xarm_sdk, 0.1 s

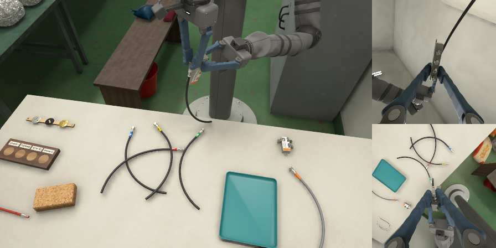R 663 -77 297, 7 -6 -100, -65 -76 0, 10. L 631 -53 272, 74 -62 26, 67 70 -24, 16. Camera 1228 13 753, -61 -13 -78, -16 99 -4
right.set_servo_cartesian([662.9, -77.0, 296.8, 179.9, -5.5, -40.4])
right.set_gripper_position(69)
left.set_servo_cartesian([631.5, -53.0, 271.6, -42.5, 69.0, -84.4])
left.set_gripper_position(113)

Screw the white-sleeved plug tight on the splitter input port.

right.set_servo_cartesian([663.1, -75.6, 295.7, 179.9, -5.6, -40.4])
right.set_gripper_position(50)
left.set_servo_cartesian([634.6, -49.4, 272.2, 56.7, 61.2, 19.2])
left.set_gripper_position(3)
